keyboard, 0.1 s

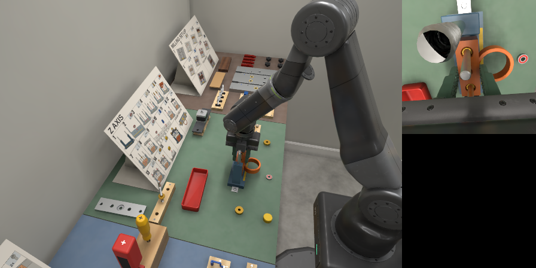R 130 742 682, 0 100 0, 96 0 -27, 34. Base. Camera 811, -1 67 74, 100 2 0

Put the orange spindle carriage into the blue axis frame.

> z10
